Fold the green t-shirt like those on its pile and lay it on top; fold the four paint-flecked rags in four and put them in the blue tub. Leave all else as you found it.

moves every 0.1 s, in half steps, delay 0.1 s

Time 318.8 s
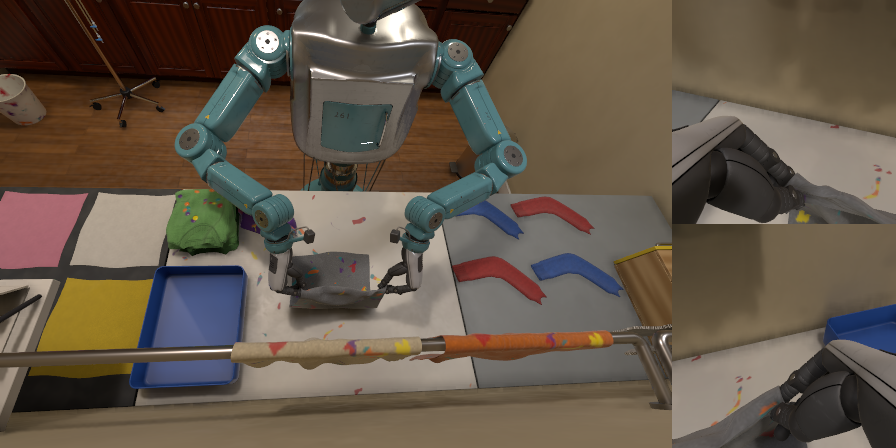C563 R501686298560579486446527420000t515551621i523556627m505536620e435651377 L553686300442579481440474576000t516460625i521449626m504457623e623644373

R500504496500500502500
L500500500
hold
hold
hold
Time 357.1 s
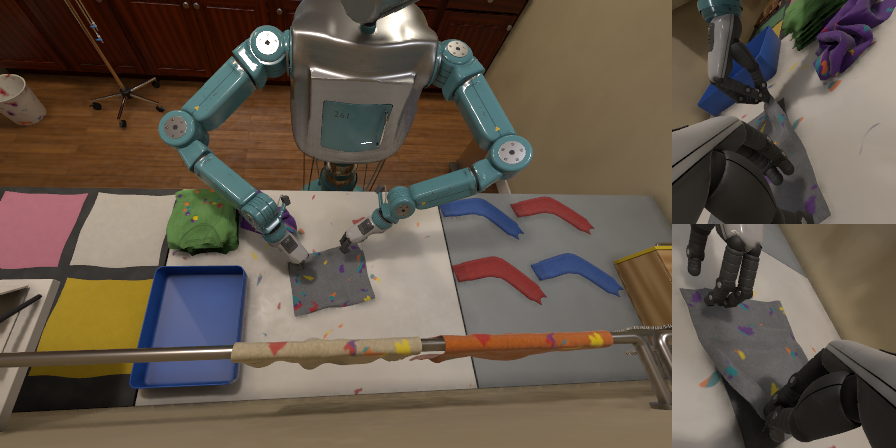C563 R494712327500600500575500433000t516544624i522549625m508549625e421651388 L538715345499600499589502545039t515481624i521426625m504426626e623635372

L500514504500510500500
L502518504
L500518502
L500516500
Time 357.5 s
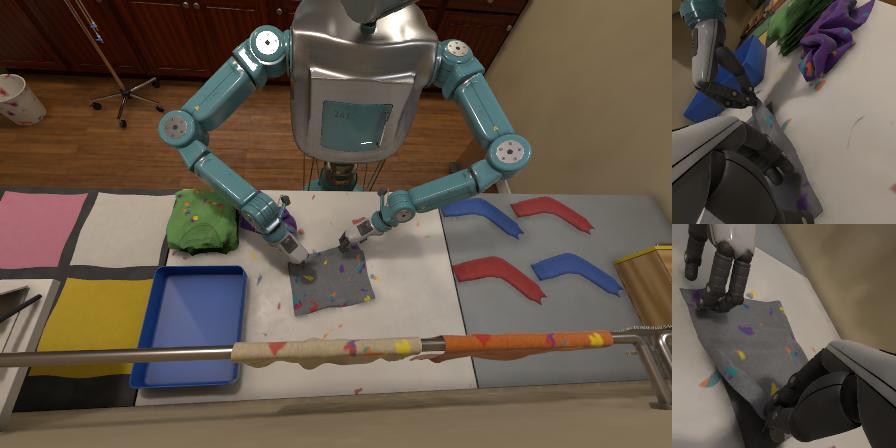C563 R494712327500600500575500433000t516544624i522549625m508549625e421651388 L538718345498600499591502541039t515480624i521426625m504426626e622636371

L500512500
L500508500
L500508500
L500506500
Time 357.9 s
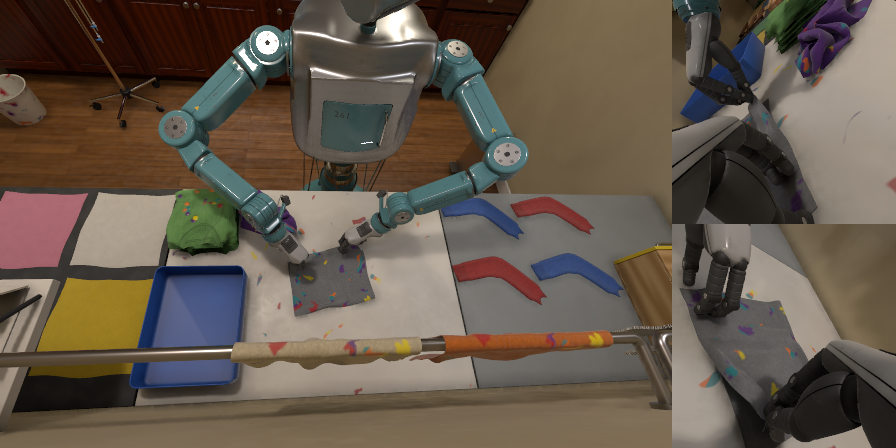C563 R494712327500600500575500433000t516544624i522549625m508549625e421651388 L538720345498600499591502541039t515480624i521426625m504426626e622638371

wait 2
Lt500497500i500503500m501503500
Lt500496500i500504500m500505500
Lt500496500i500504500m500505500
Lt500496500i500504500m500505500
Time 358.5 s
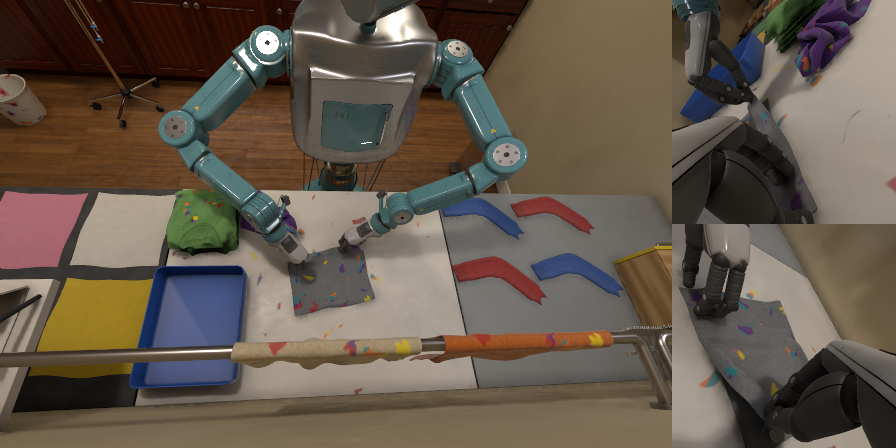C563 R494712327500600500575500433000t516544624i522549625m508549625e421651388 L537720345498600499591502541033t515478624i521429625m504429625e622638371

Li500504500m500505500
Lt500497500i500504500m500505500
Lt500496500i500504500m500505500
Li500504500m500505500
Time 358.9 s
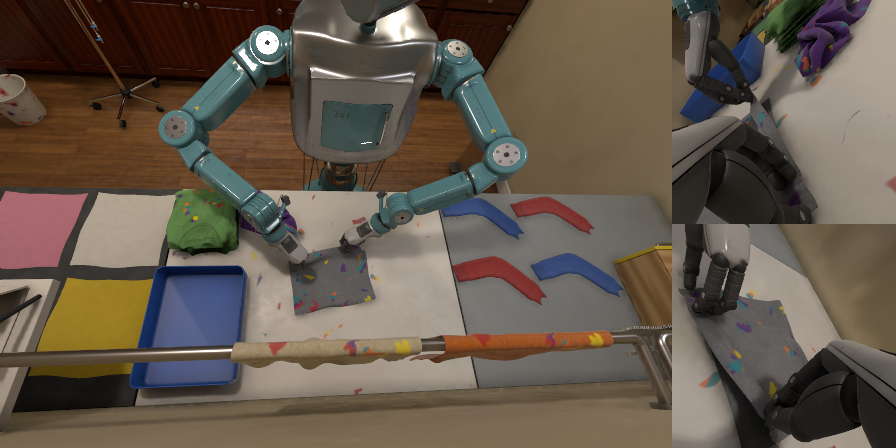C563 R494712327500600500575500433000t516544624i522549625m508549625e421651388 L537720345498600499591502541026t515475624i521433625m504434625e622638371

Lt500496500i500505500m500505500
Lt500496500i500505500m500505500
Lt500496500i500505500m500505500
Lt499496500i500505500m500505500
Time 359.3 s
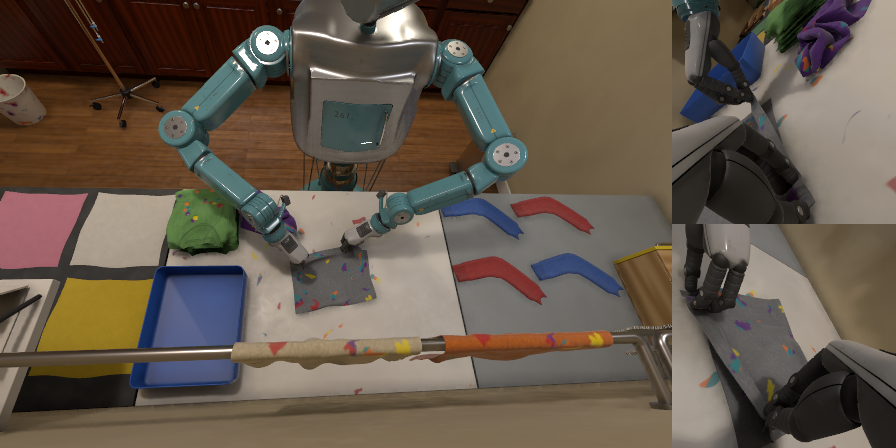C563 R494712327500600500575500433000t516544624i522549625m508549625e421651388 L537720345498600499591502541016t516470624i521439625m504440625e622638371

Lt499496500i500505500m500505500
Lt500496500i500506500m500505500
Lt500496500i500506500m500505500
Lt500495500i500507499m500506500
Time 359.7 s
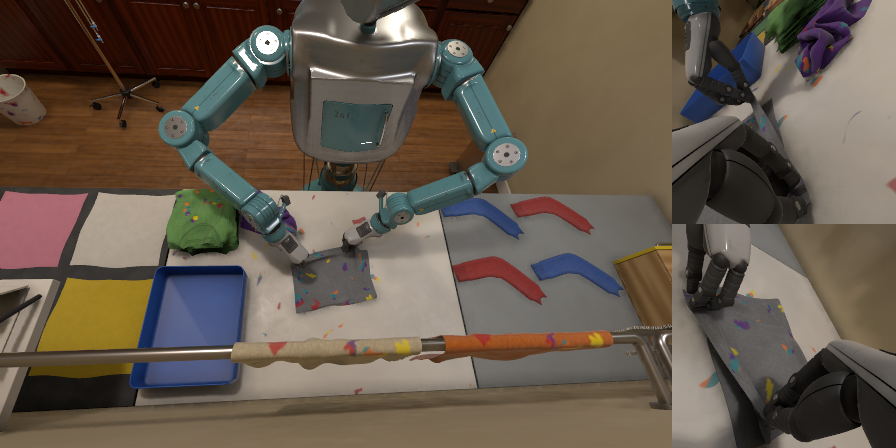C563 R494712327500600500575500433000t516544624i522549625m508550625e421651388 L537720345498600499591502541007t515466624i521444626m504444626e622638371

Li500508498m500506499
Lt500495500i500508498m500507499
Lt500493500i499504499m500501499
Lt500497499m501502499
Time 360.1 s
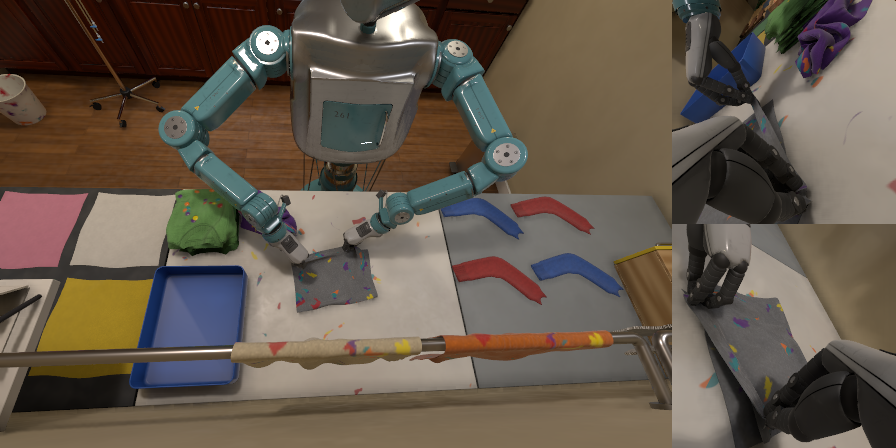C563 R494712327500600500574500433000t516544624i522550625m508550625e421651388 L537720345498600499591502541001t515464625i522448626m503448626e622638371

Lt502482493i498512495m501508496
Lt504470486i498521490m501513494
Lt505463481i497526487m501516492
hold
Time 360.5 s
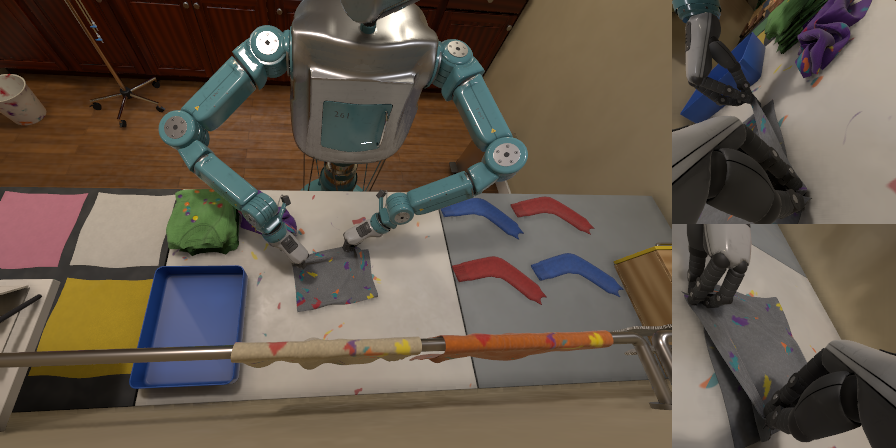C563 R494712327500600500574500433000t516544624i522550625m508550625e421651388 L537720345498600499591502541000t514462625i521448626m503449626e622638371

hold
hold
hold
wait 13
R502492494500498500500 L504488492e498482496
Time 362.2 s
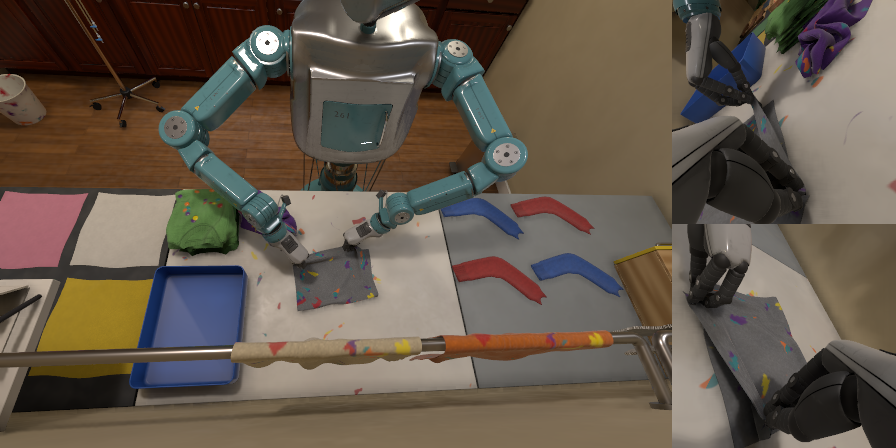C563 R494712327500600500574500433000t516544624i522550625m508550625e421651388 L537720345498600499591502541000t513460624i522449626m505449626e622638371

R506484486 L509472482502498498500e496462492
R507476480500496500500 L509460472500498496500
R509474480 L509458468500498496500
R509472476500496502500 L509456464500498498500
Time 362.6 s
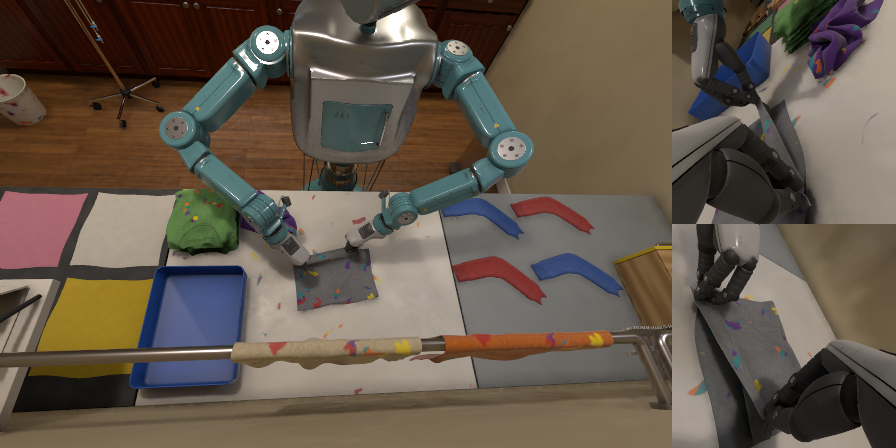C563 R496708324500600500576500435000t516544624i522550625m508550625e423649386 L539713340500600499591500542000t513460624i522451625m505449626e621630370

R509472474498496502500 L511454462
R509470470498496500500 L513454458500498500500
R511468468498496502500 L514454454498496498500
R509466464 L514456452496498498500
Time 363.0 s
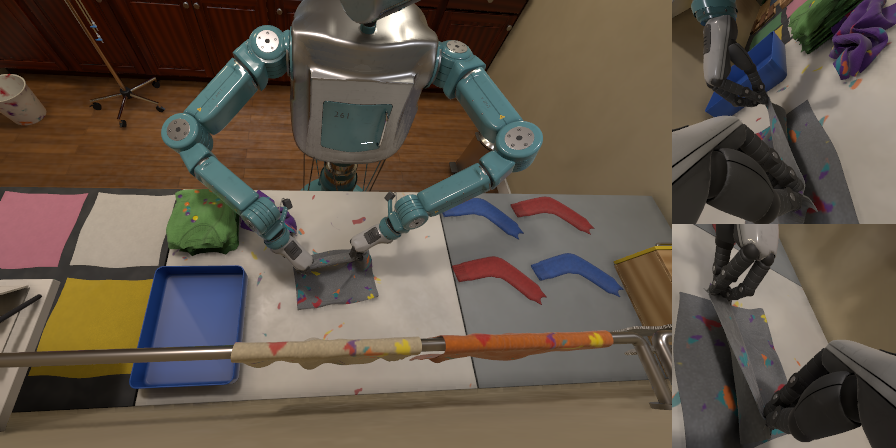C563 R498701318499600499578500437000t516544624i522550625m508550625e426647382 L541703332500600499590500543000t513460624i522451625m505449626e621623370

R509466462496498502500 L514458450496498498500
R509466460494496504500 L512458446494498498500
R509468460e525478475 L512460446494500498500
R509470456496498504500 L512464446494500496500
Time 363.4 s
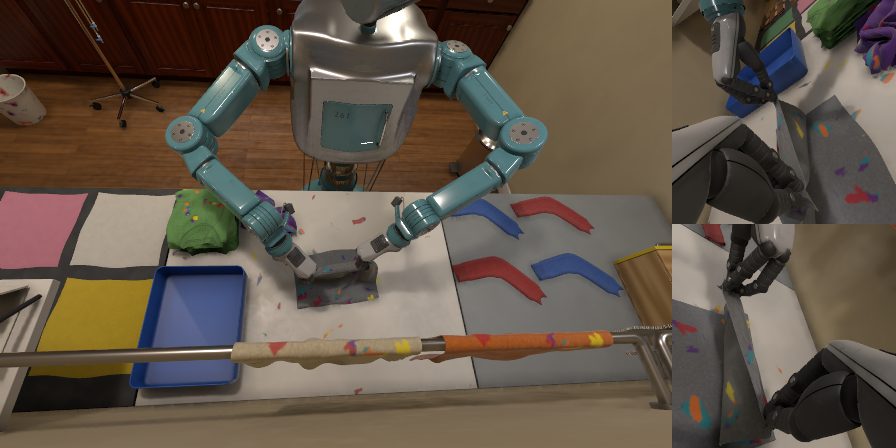C563 R500694310497600497579500438000t516544624i522550625m508550625e431644377 L544694321502600496590500544000t512460624i522451625m505449626e621621370

R508472454496498504500 L512466446
R508474454494496504500 L510468446494500498500e482492493
R510476454494496504500 L510472448494500498500e480492493
R510478452494498504500 L510474450494500496500e480498493
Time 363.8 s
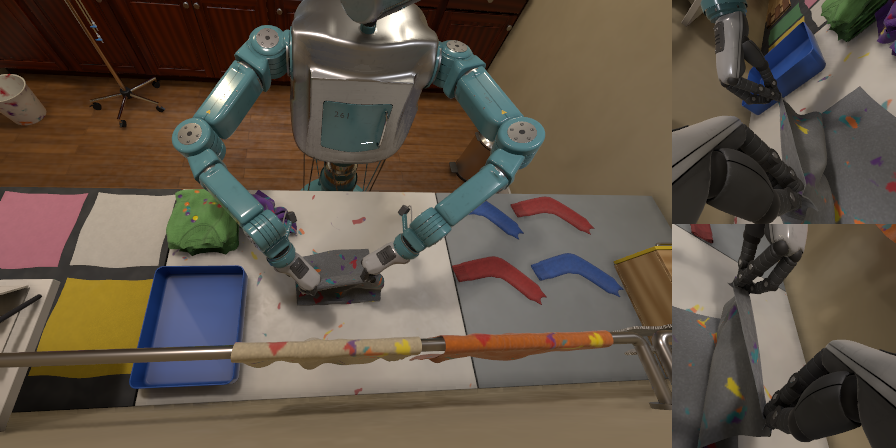C563 R502689300495600493580500440000t516544624i522550626m508550625e438641372 L546688310504600492590500544000t512460624i522451625m505449626e617620369

R508480454494498504500 L510476452494500496500
R507482456494498504500 L508478454494500498500
R505484462496498504500 L507482460494498498500
R500498486 L502500488496500498500
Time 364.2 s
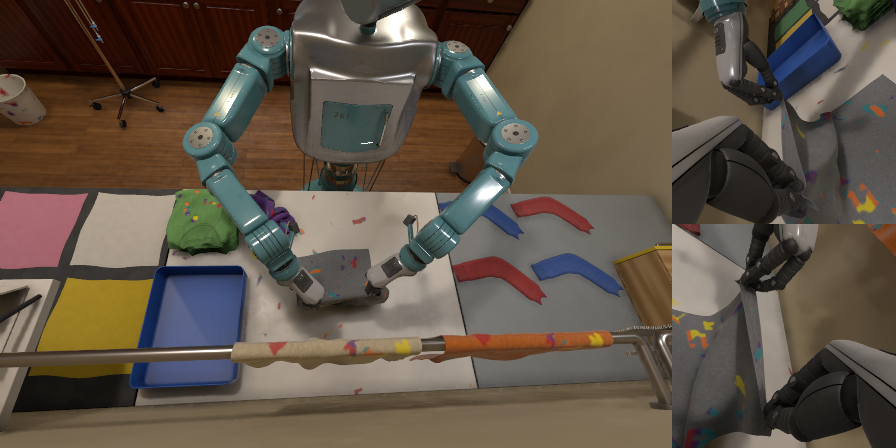C563 R503685292493599490581500441000t516544624i522550626m508550625e444639368 L547683301505599489590500544000t512460624i522451625m505449626e614621367

R496512514500500500500 L497516516500502500500
R493524532502500498500 L497526532504502502500
R491528538504500496500 L497530538504502502500
R493532540504500496500 L495534540504504502500
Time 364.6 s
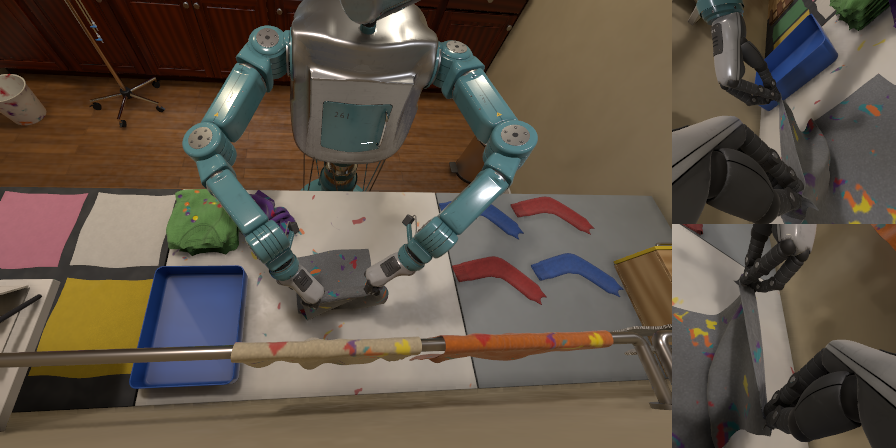C563 R503688295493599490581500441000t516544624i522550626m508550625e444640369 L547687304505599490590500543000t512460624i522451625m505449626e615622368

R493532540504500496500 L495534542506504502500
R491534542504500498500 L493536544506504502500e512504504
R491534544504500498500 L494538546504504502500
R493536544506500496500 L494538546504504502500
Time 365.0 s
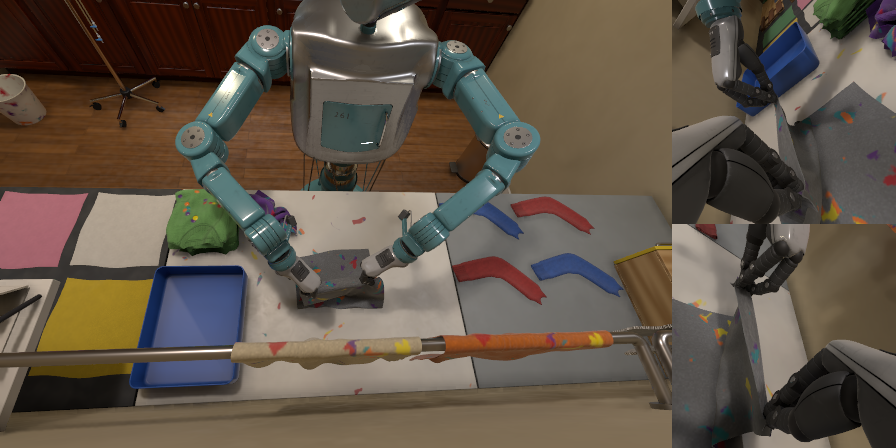C563 R501695304495600493581500441000t516544624i522550626m508550625e436645374 L545695314503600493592500540000t512460624i522452625m505449626e619624369

R493538544 L494540546506506500500
R493540542504500498500e473510521 L492540546506506500500
R491540544504500498500 L492540546504506502500
R491536542504500496500 L495538544504506502500
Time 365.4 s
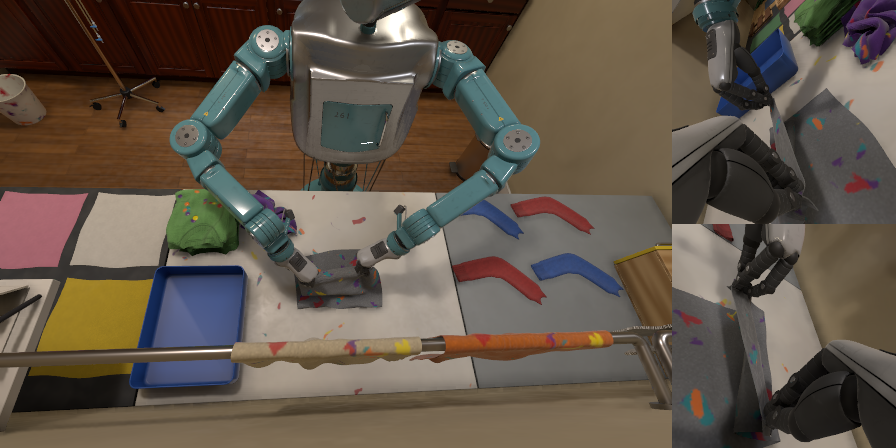C563 R500702312497600496581500441000t516544624i522550626m508550625e432647377 L544702322502600496593500536000t512460624i522452625m505449626e620626369

R491538544504500496500 L495538544504506502500
R491536544504500498500 L493538544504506500500
R491536542504502498500 L493538542504506500500e498510500
R493536538 L493536538504508500500e496512500
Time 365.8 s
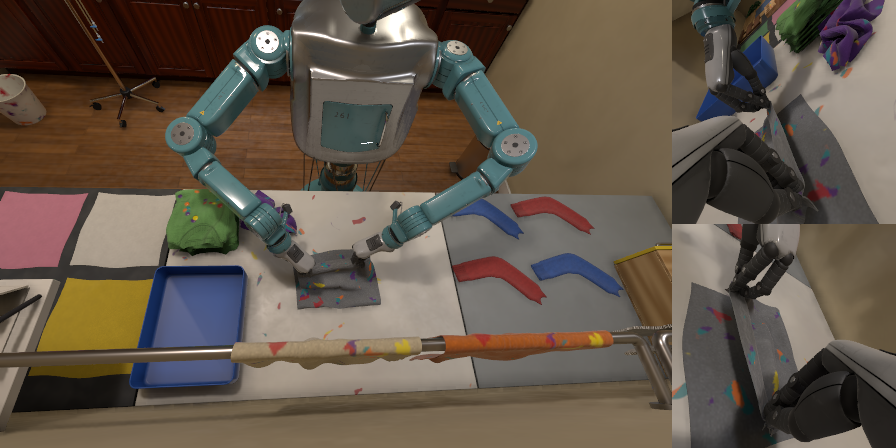C563 R498710322499600499580500441000t516544624i522550626m508550625e426651383 L542711332501600498595500532000t512460624i522452625m505449626e621630370

R493536534502502498500 L495536534504508500500e498516502
R495536528 L497536526502508500500e498522502
R497534522 L499534520500510500500e498522502
R500522512 L502522512
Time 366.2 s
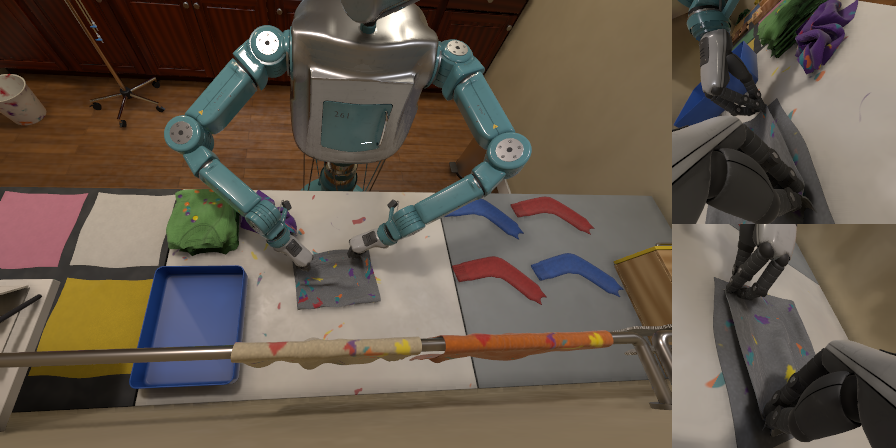C563 R497717327500600500580500440000t516544624i522550626m508550625e424653387 L541717338500600500596500527000t512460624i522452625m505449626e621633370

hold
hold
hold
R500500504 L500500502
R498500506 L502500504
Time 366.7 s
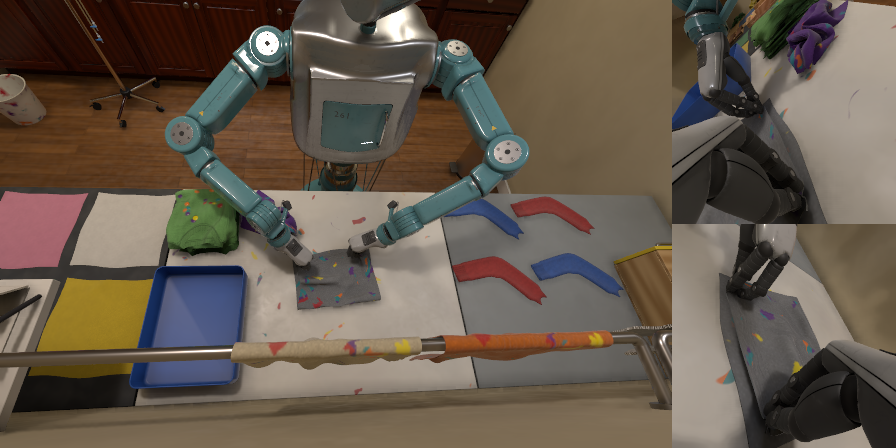C563 R497719328500600500580500440000t516544624i522550626m508550625e424654387 L541719339500600500597500525000t512460624i522452625m505449626e621635370

R498502508 L502500506
R498500508
R498500506 L502500504
hold
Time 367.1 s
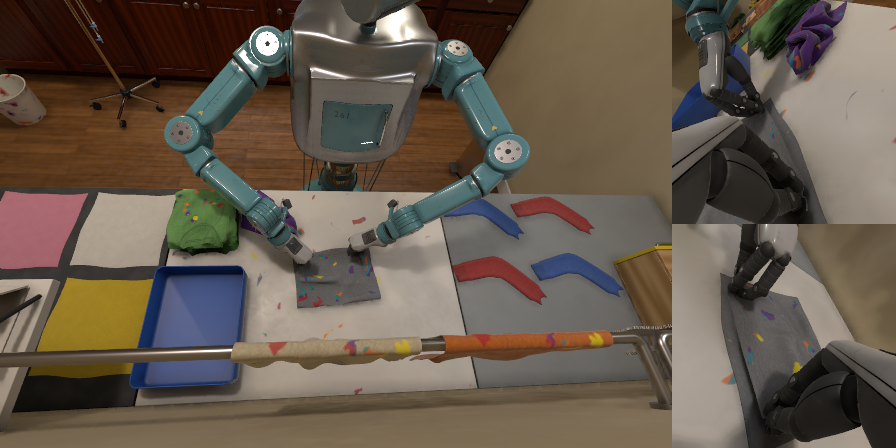C563 R497719330500600500580500440000t516544624i522550626m508550625e423654388 L541719340500600500597500525000t512460624i522452625m505449626e621634370

hold
hold
R496500500t503529485i496480490m497490494 L504502500t506471485i497518490m500511493
R494500502t501510494i498494496m497501497 L506502500t504489495i499500499m500498498
R494500504t501487500i500511500m499515501 L508500502t503511500i500484501m500487500
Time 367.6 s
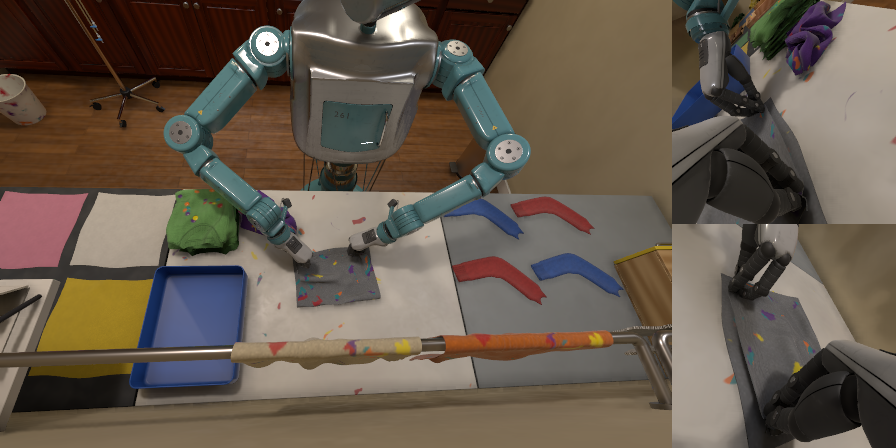C563 R496719330500600500580500440000t514547623i522549625m504549625e423654389 L542719340500600500597500525000t512459624i521453625m503448626e622634371

R496500504t502478502i501519501m500516502 L508500502t503520501i500478501m501484499
R496500504t501479502i500516500m500515501 L508500502t504524501i499479500m501484499
R496500504t500487501i499512500m500509500 L506500502t501514501i499486500m500488500
R496500504 L506500500t500504500i500494500m500494501
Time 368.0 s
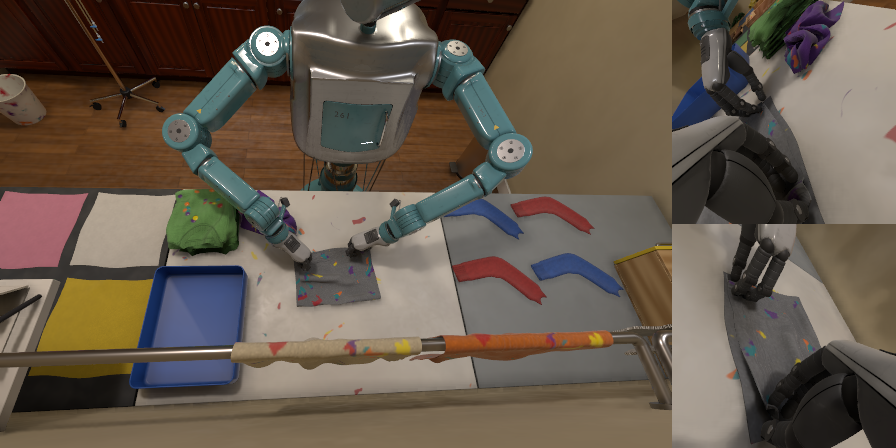C563 R495719331500600500580500440023t515527624i522566626m504565625e422653389 L544719341500600500597500525032t515478624i521431625m504431625e623634371

R496500504i499502500 L508500500i500499500
R496500504m500501500 L508500502
R496500504 L506500504
R496500504 L506500502
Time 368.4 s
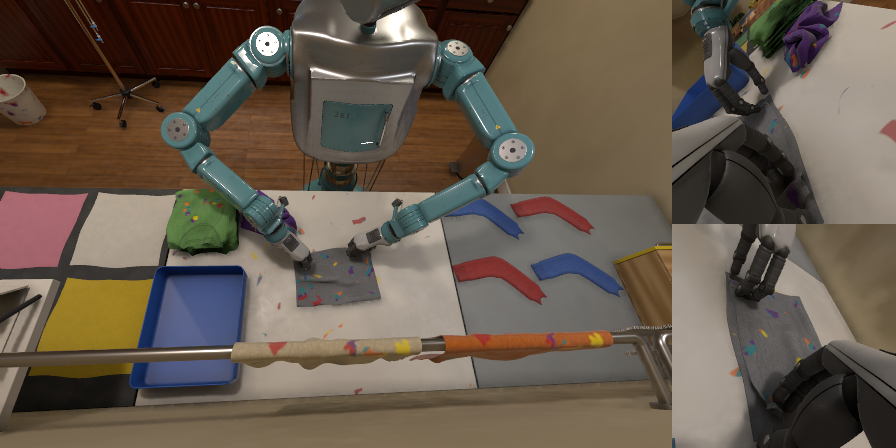C563 R494719332500600500580500440030t515524624i521569625m504569625e421653390 L545719341500600500597500525037t515479624i521427625m504427626e624634372

R496500504 L508498500
R496492502 L506492500
R496482502 L504482500
R496472502 L504472502
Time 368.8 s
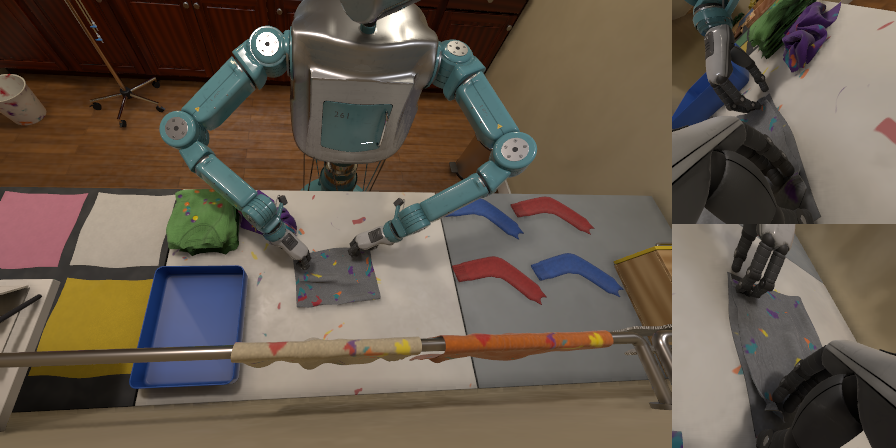C563 R494718332500600500580500440030t515524624i521569625m504569625e420652391 L546718341500600500597500525037t515479624i521428625m504427626e626633372

R496466504 L504464502
R496468502 L504468500
R498476502 L504476500
R498488500 L502488500
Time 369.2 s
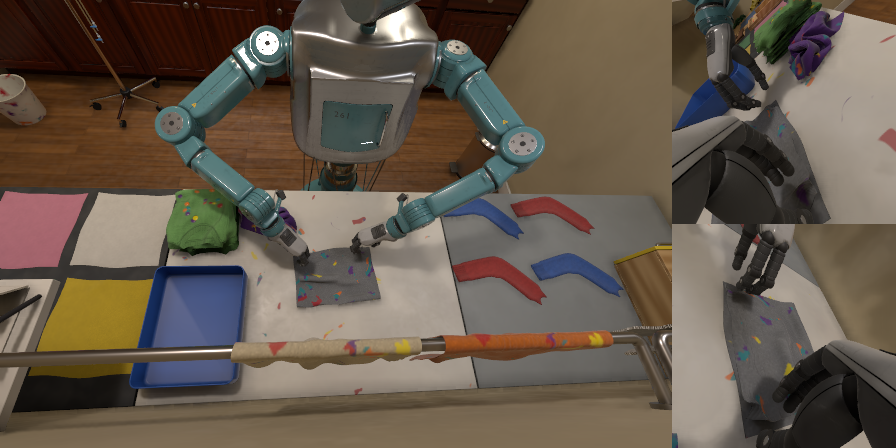C563 R493711333500600500580500440030t515524624i521569625m504569625e418650391 L547712341500600500597500525037t515479624i521428625m504427626e628629373

R500496500
hold
hold
R516494489498494502500t500499500i500501500m500502500 L502498500498504500500t500497500i500502500m500502500
R533488479498490502500 L504498500498506500500t501491499i500505499m500504499
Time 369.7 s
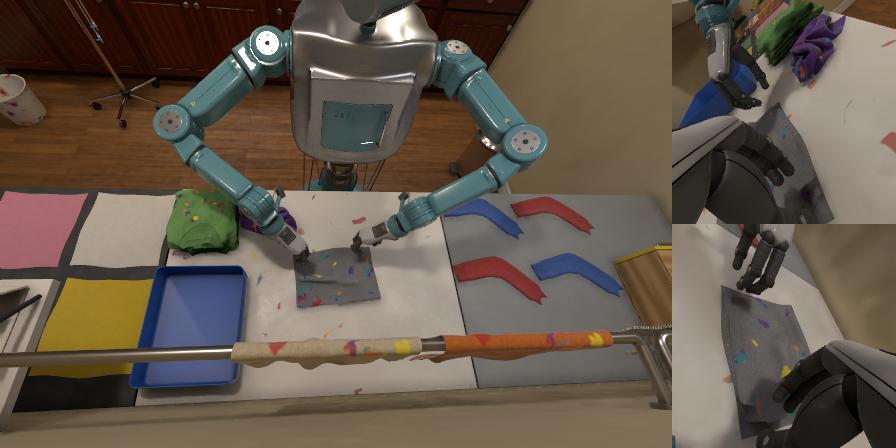C563 R493710333500600500580500440030t515524624i521569625m504569625e419650390 L547711342500600500597500524037t515479624i521428625m504427626e628629373

R543486471496486504500 L504498498496506500500t500497500i500502500m500502500
R545488471496486504500t500499500i500501500 L504498496496506502500t500501500
R547488472494484504500 L504496498496506502500i500498500m500499500
R549490472494484504500 L504498498496506500500i500499500
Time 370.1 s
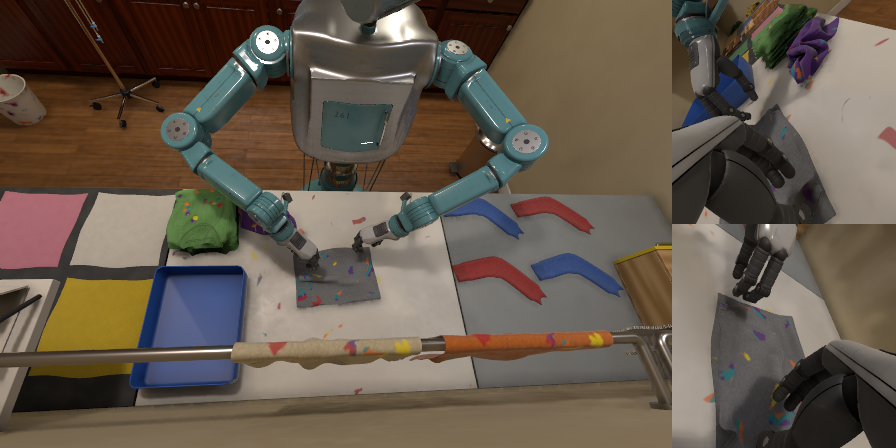C563 R502708327498600497586500448032t515523624i521571625m504571625e427650383 L548710341500600497598501520031t515475624i521430625m504430626e630630374

R553490470492482504500 L504498498496506500500
R557492472492482502500e549494464 L504498496496506500500
R559494474492482502500 L504500496496504500500
R559494476492482504500 L502500496
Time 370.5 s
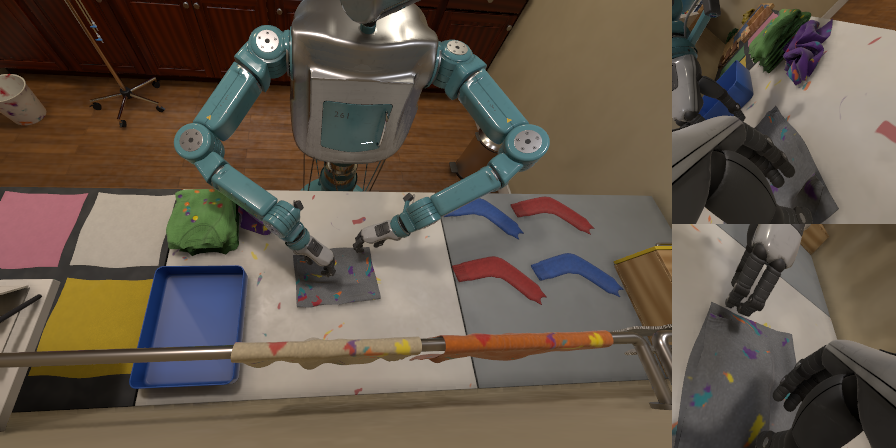C563 R513706321496600491592500460033t515523624i521571625m504571625e437650375 L549710340500600494599501516033t515477624i521429625m504429625e630630374

R561496478492480504500 L502500496498502500500
R563498480492480502500 L502500496
R567502482490480502500 L500500496
R571504482490478502500 L500500494
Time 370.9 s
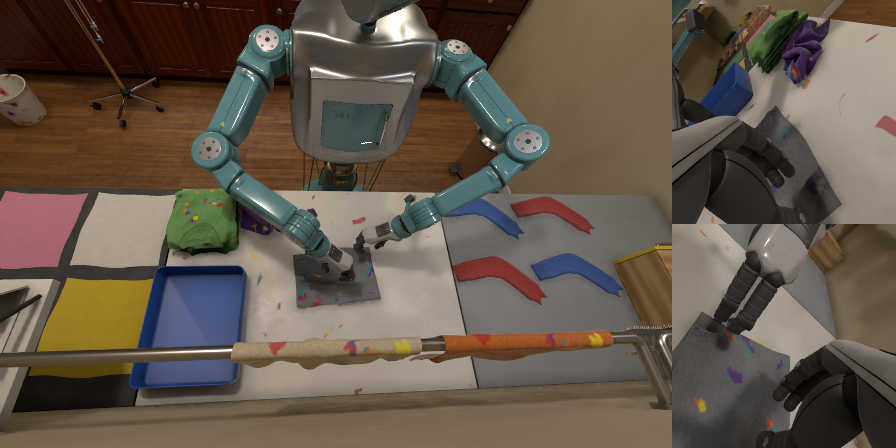C563 R526705316496599485596500473033t515523624i521571625m504571625e449650370 L550710340500600493599501515033t515477624i521429625m504429625e630630375

R577506483490476502500 L500502494
R579508485488476502500 L500504494
R574512488488478502500 L500504494
R564516490490480500500 L500506496
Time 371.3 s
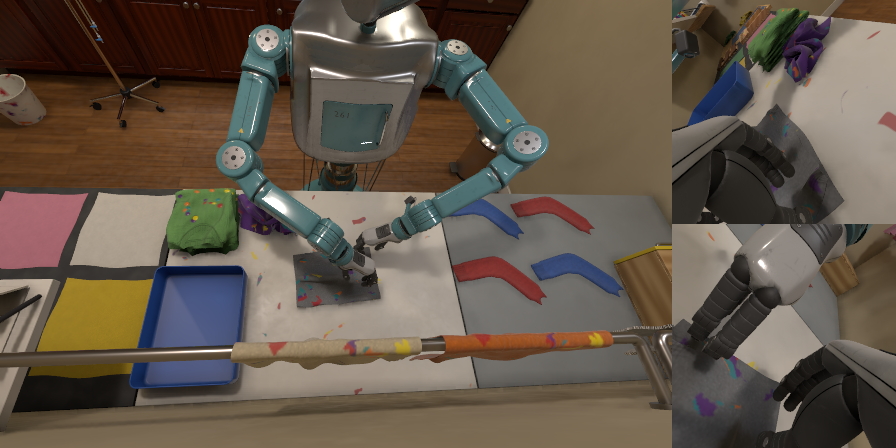C563 R542707312498597477600500490033t515523624i521571625m504571625e465651367 L550710338500600493599501515033t515477624i521429625m504429625e630631374

R550518494494484500500 L500508496
R536520495496490500500 L500510496
R522528499 L500516498e494506498
R512536500 L500526500e494510498
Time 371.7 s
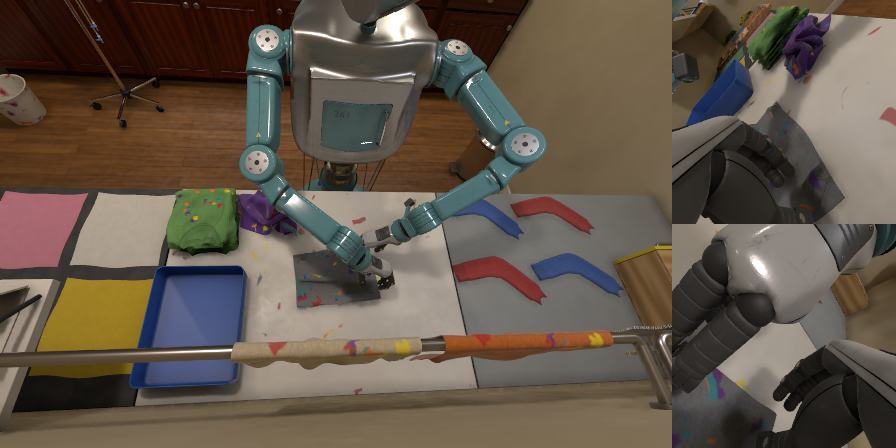C563 R552711311500596473600500500033t515523624i521571625m504571625e475653367 L550712337499600493599502515033t515477624i521429625m504429625e629633374

R506542500 L500536500e492518498
R504542500 L500538500e492524500
R502530500 L500528500e494518500
R500518500 L500516500e496510500
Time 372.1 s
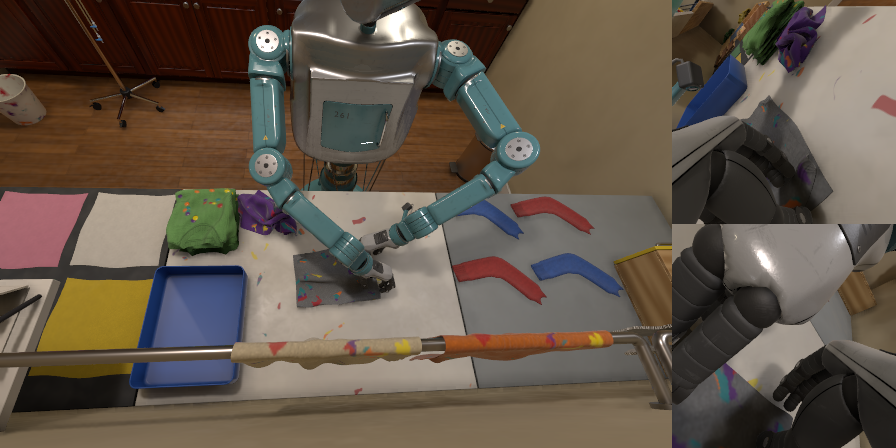C563 R553718311500596473600500500033t515523624i521571625m504571625e478656369 L550718338500600493599501515033t515477624i521429625m504429625e628636374

L500508500
hold
hold
R496506500t500505500i500496500m500495500 L498502500t500496500i500504500m500505500
R492506500 L494502500
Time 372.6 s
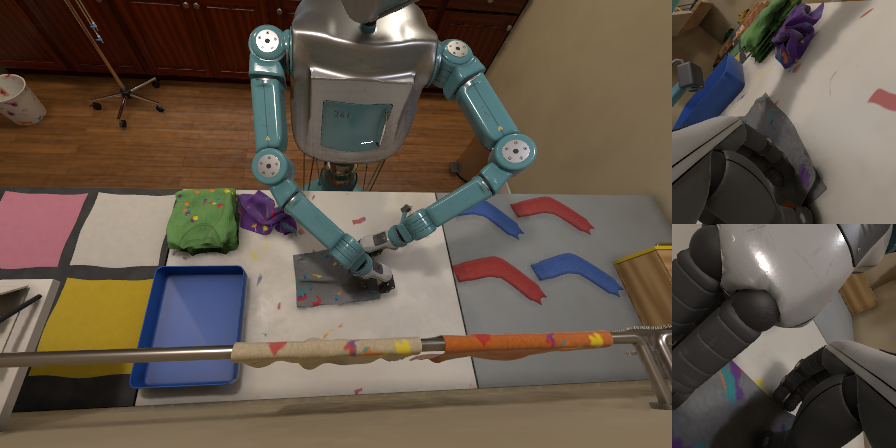C563 R553720311501596473600499500032t515523624i521570625m504571625e479657369 L549720338499600493599502515032t515477624i521430625m504429625e627637374

R490506500500500502500m500495500 L492502500t500496500m500505500
R488506500t500504500i500495500m500495500 L494502498t500496500i500504500m500505500
R490506500i500495500m500495500 L494502498m500505500
R490506500t500503500i500495500m500495500 L494502498t500497500i501503500m500505500
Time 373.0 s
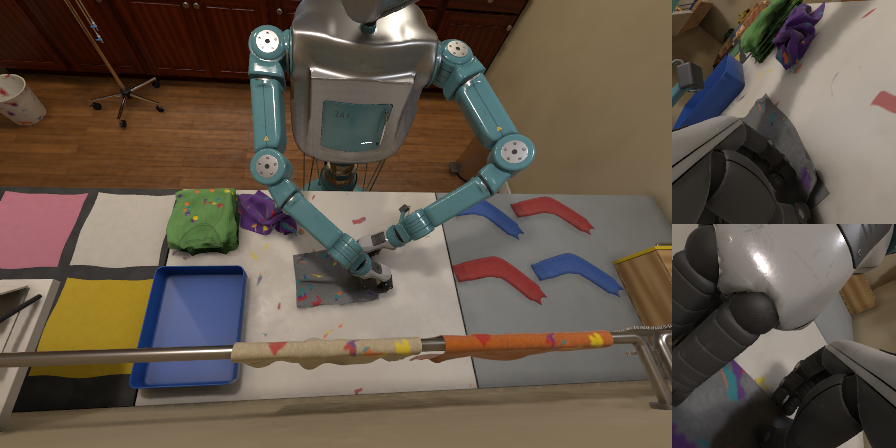C563 R552720311501596472600499500022t515529624i521568626m504564625e477657369 L548720337499600493599502515021t515472624i521435625m504436625e626637373

R490506500t500503500i500494500m500495500 L494502498t500497500i501503500m500505500
R490508500t500503500i500494500m500495500 L492502498t500496500i500503501m500505500
R490508500t500504500i501493499m500494499 L492502500t500496500m500505500
R488508500t500504500i501492499m500494500 L492502500t500496500i500503501m500505500
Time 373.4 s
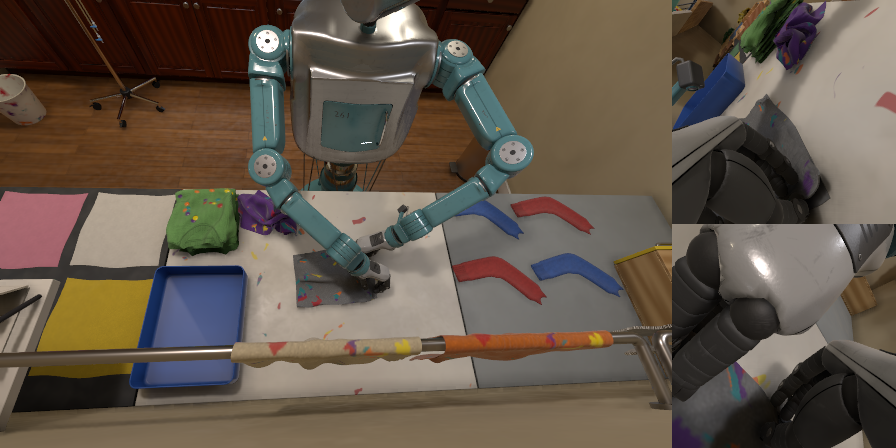C563 R552719311501596472600499500015t515532624i521564626m504559626e476657369 L547720337499600493599502515014t515469624i521440625m504441625e625637373

R488508500t500504500i500492499m500495500 L492504500t500496500i500504500m500505500
R490508500t500504500m500495500 L492504498t500495500i500504500m500505500
Rt500504500i500494500m500494500 Lt500495500i500504501m500506500
Rt500504500i500494500m500495500 Lt500495500i500503501m500506500
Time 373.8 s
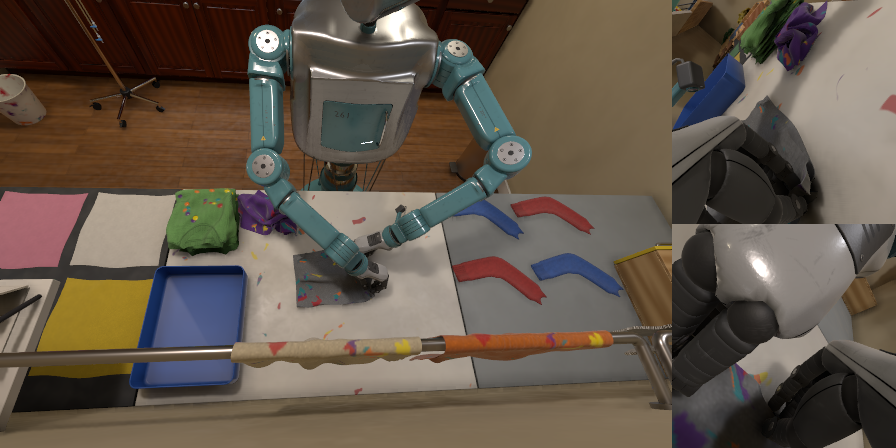C563 R550719311501596472600499500003t515536624i521558626m504552625e475658369 L545720337500600493599502515003t515465625i521446625m504448626e624637372

R494508498t500505500i500493499m500495500 Lt500494500i500504500
R492506498t500505500i500491498 L500502500t500493499i500505498
R488492498t500507500i500491498 L496486500t501491497i500505498m500504498
R484474497500500500500t501509497m500497498e474484491 L490470498t502477491i499514494m501509495
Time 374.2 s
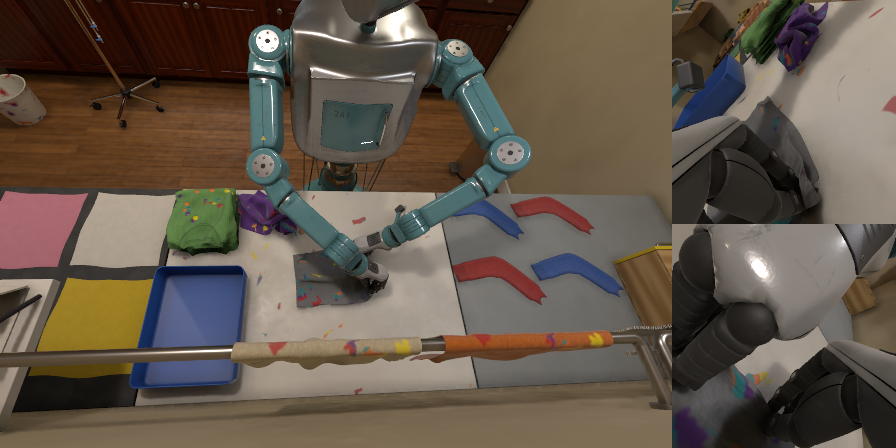C563 R550719311500596473600500500000t515538625i522554627m504547626e474657369 L545720337500600493599501515000t515464626i521450625m504451627e624637372

R482460497500500498500t502522491i498485494m501493496e466478491 L484458497500500498500t504466484i498521490m502513493
R478456497500500496500t503528487i497481491m501492495 L480456497t505463481i496524488m502514492
R474458497502500496500t502520492i498485494m501495497 L474458497500502498500e482468489
R472460495 L472462497500500498500m503511493
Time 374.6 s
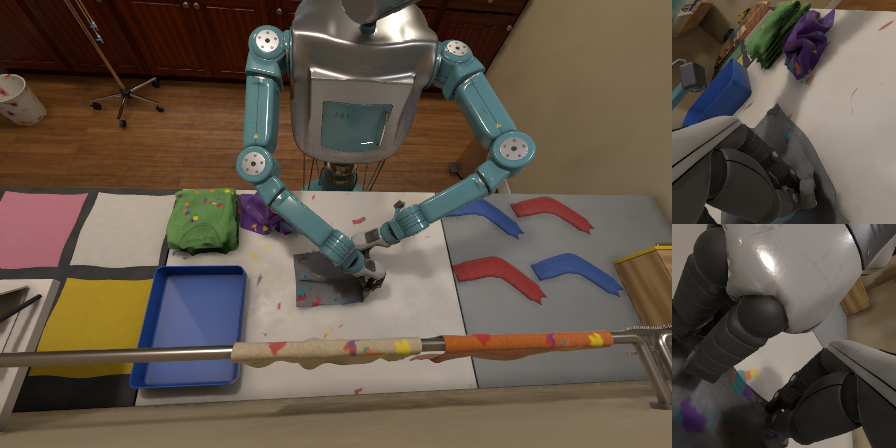C563 R546712311502596473600498500000t515542624i522552626m504543624e467653367 L542711336501600493599500514000t514462625i522450625m503454625e622631370

R468464493502500498500t502522491i497483493m501497498 L468464497
R466468493500500498500t503525488i498481491m501495497 L468468497502500498500
R476480495500500498500t504528486i499479490m501494496 L478480497
Rt505533483i500477488m500492495
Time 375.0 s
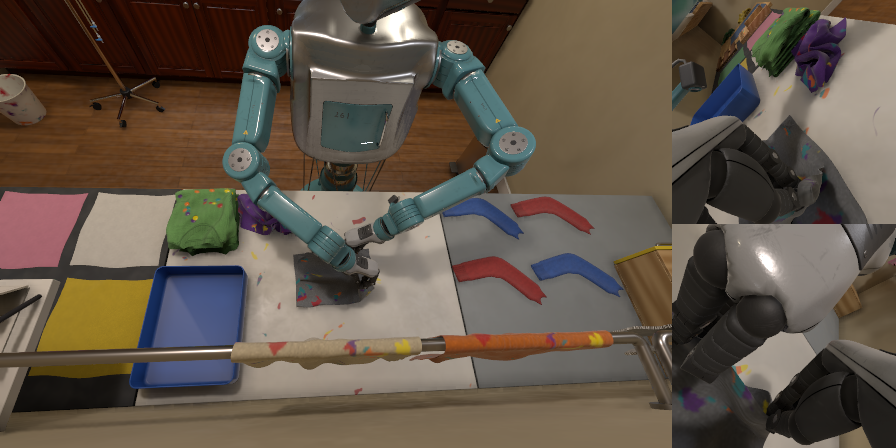C563 R540704310504596473600496500000t514541625i519552626m506544624e461651367 L535704335502600493599499514000t515461624i522450625m503453625e617627368

R500500498t505536481i499474487m500492495
Rt505532483
Rt505528484i497479488 Lt505465482
Ri497479489 L500500500
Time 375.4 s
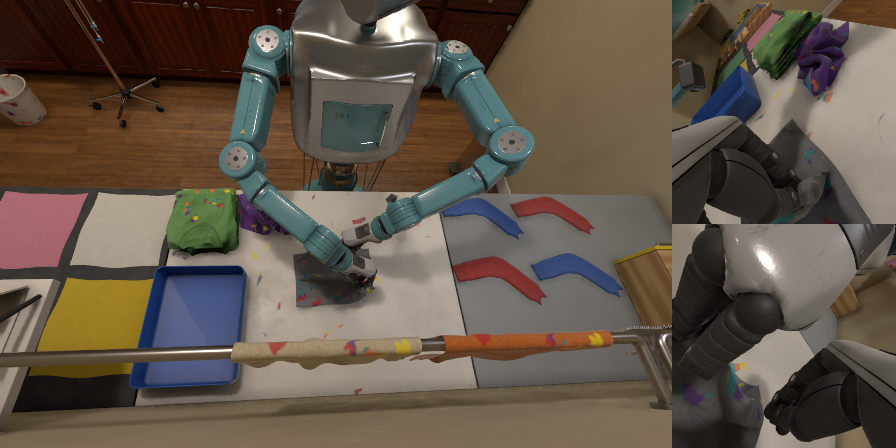C563 R539704309504596474600496500000t514549622i521548625m504544624e461651367 L535704336502600494599499514000t514461624i522451625m503453625e617627368

Ri497480489
Rt502499501i499499500m501505501
Rt502497501i499500500
Rt502499500i499498499
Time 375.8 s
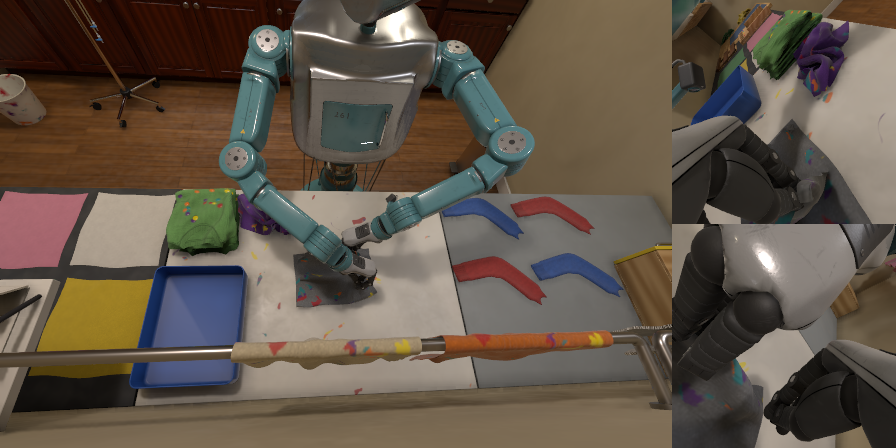C563 R539704309504596474600496500000t514548623i522551626m504545623e461651367 L535704336502600493599499514000t514461624i522451625m503453625e617627368

Rt502505498i498491497m500501501
R498500500t501507497i499491497 L502502500
R492496498502500500500t500494501i500504501m499512504 L512510500502500502500
R484494495504502502500t499468504i503530504m498536506 L524522503502500504500
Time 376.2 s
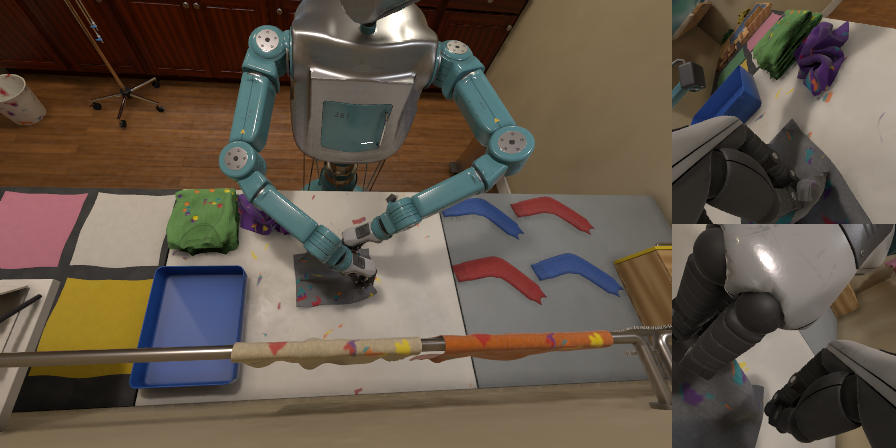C563 R538704309504596474600496500000t515547622i522552626m504546623e461651367 L536705336502600494599499514000t514461624i522451625m503453625e618628369

R476494491504502502500t498451502i502548500m497548504 L532532503504500504500
R470496491506502502500t499450500i501540499m499544500 L532538503504500504500
R464500489506502502500t501469497i498522497m501524497 L530542503
R462504489504502504500t501487498i498513497m502512497 L526544505
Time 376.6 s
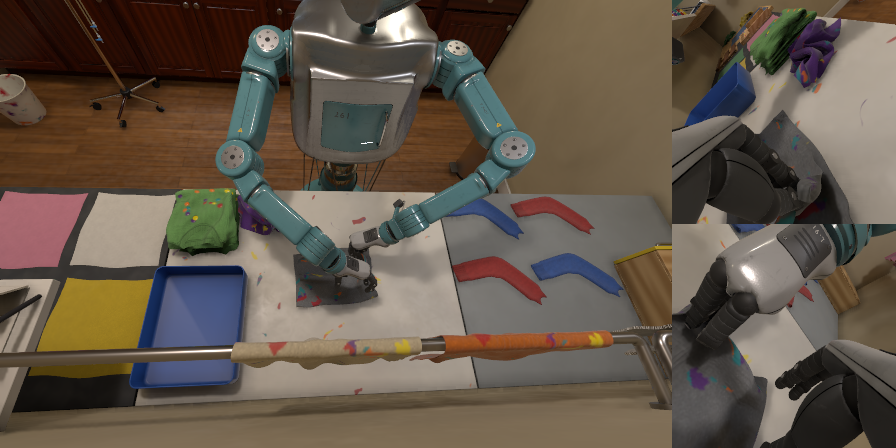C563 R532703308502597477600498499083t513496625i523592628m502597627e459650367 L542712336499600496599502514000t514461624i522451625m503453625e623634371

R462512491504502504500t501496499 L520542505e506522506
R466518491502502502500m500502499 L514538502e502520504
R478514493502502502500t501500500i500504499 L508524500e500514504
R490506498t501501501i499501499m500499500 L504512500e500506502
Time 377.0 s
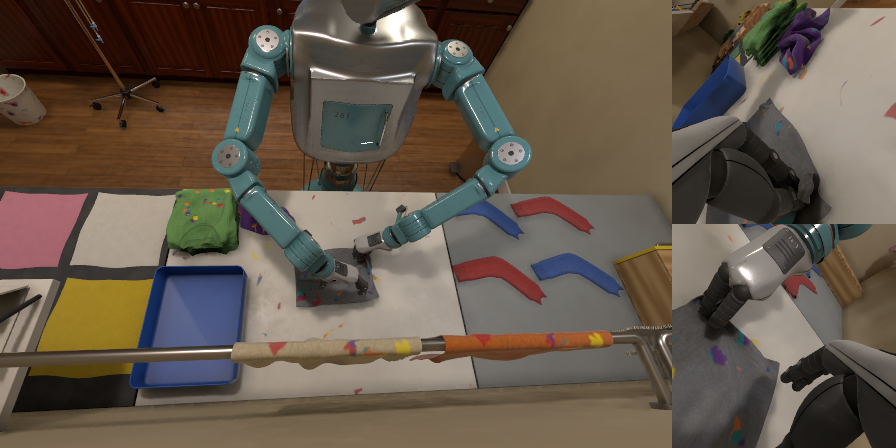C563 R526706306499598479600500497093t514492624i522600626m503601625e457651368 L545719337499600496599502514000t514461624i522451625m503453625e624638372

hold
hold
hold
hold
L504502502t505467484i497521489m502510494
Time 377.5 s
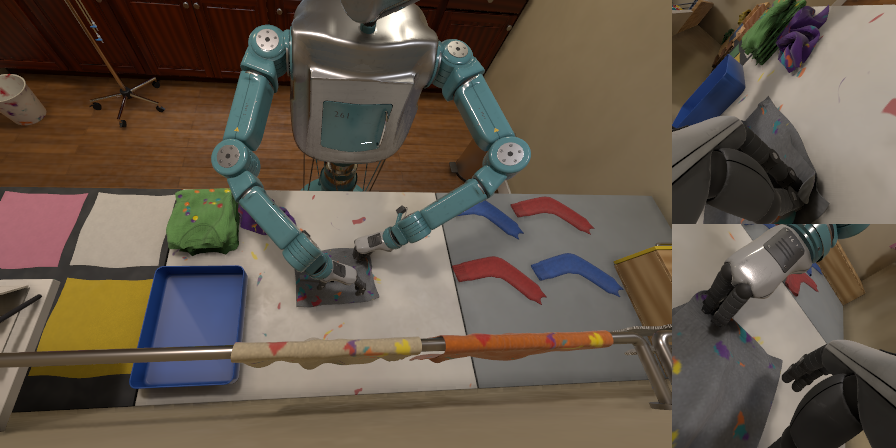C563 R525706306499598479600500497092t515493625i521600625m504600625e457650368 L545720337499600496599502514000t515461624i522451625m503453625e624638372

L506502502t503485493i499503498m501496498
L508502502t501510499i500482501m500477502
L508502502t501523500i500474500m501473500
L508502500t501527501i499474499m501478500
